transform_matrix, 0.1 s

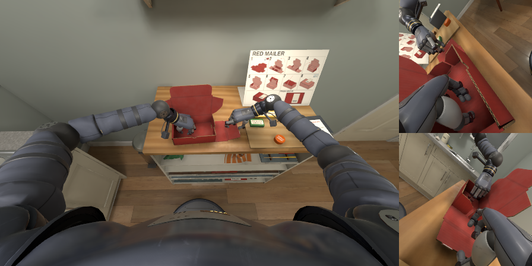R 530 -181 906, -2 25 -97, -8 96 25, 35, tips 16 12 110, 16 80 109, 6 43 74, -10 40 66, -21 39 60. L 510 73 899, 17 12 -98, -9 99 11, 23, tips 15 -26 125, 23 -62 124, 6 -68 125, -10 -40 66, -22 -39 60. Base. Head 0 57. Camera 116 -1 1496, 54 0 -84, 0 -100 0
right matrix: -0.997 -0.078 -0.023 0.530 -0.081 0.965 0.251 -0.181 0.002 0.252 -0.968 0.906; gripper: 0.035; thumb: 0.016 0.012 0.110; index: 0.016 0.080 0.109; middle: 0.006 0.043 0.074; ring: -0.010 0.040 0.066; little: -0.021 0.039 0.060
left matrix: -0.982 -0.089 0.167 0.510 -0.069 0.990 0.123 0.073 -0.176 0.109 -0.978 0.899; gripper: 0.023; thumb: 0.015 -0.026 0.125; index: 0.023 -0.062 0.124; middle: 0.006 -0.068 0.125; ring: -0.010 -0.040 0.066; little: -0.022 -0.039 0.060
base: 0.000 0.000 0.000
head: -0.002 0.998

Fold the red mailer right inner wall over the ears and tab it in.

right matrix: -0.996 -0.086 -0.025 0.531 -0.090 0.962 0.259 -0.169 0.001 0.261 -0.965 0.917; gripper: 0.019; thumb: 0.016 0.018 0.107; index: 0.015 0.079 0.109; ring: -0.010 0.040 0.065
left matrix: -0.983 -0.088 0.159 0.508 -0.067 0.989 0.135 0.074 -0.169 0.122 -0.978 0.884; gripper: 0.042; index: 0.028 -0.100 0.125; middle: 0.006 -0.067 0.126; little: -0.021 -0.039 0.060
